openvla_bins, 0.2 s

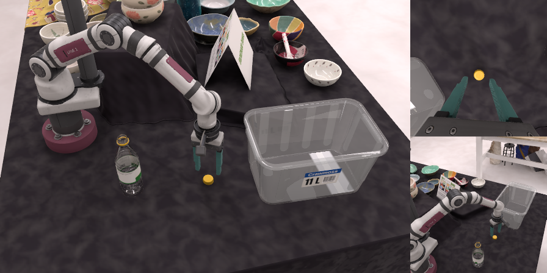R 9 92 1212, 2 72 69, -95 -19 23, 51. Camera 966, -1 -72 -69

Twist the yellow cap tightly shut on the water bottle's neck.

128 132 132 129 128 132 163
